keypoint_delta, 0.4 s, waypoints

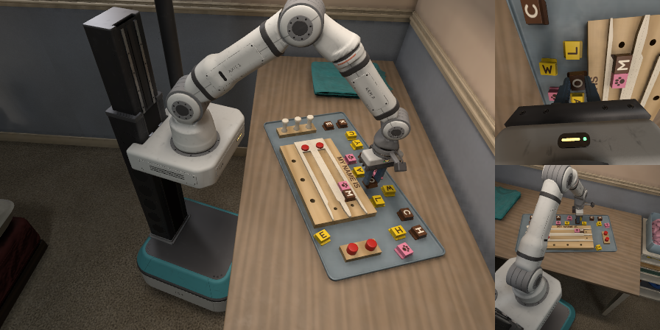R 398 765 689, 0 100 0, -97 0 -24, 27. Base. Camera 826, 0 71 70, 100 -1 0

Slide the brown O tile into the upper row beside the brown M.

R460480410490500498510500502 B501500500
